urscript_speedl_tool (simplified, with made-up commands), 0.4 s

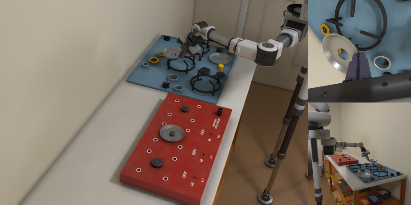R 184 1045 1730, -33 89 31, 65 45 -62, 3. Base. Camera 1164, 2 62 78, 100 -4 0

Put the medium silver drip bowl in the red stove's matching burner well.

speedl(in_tool([-0.150, 0.156, -0.086, 0.00, -0.05, -0.11]), a=5)
rq_move(254)
set_base([0.000, 0.000, 0.000])
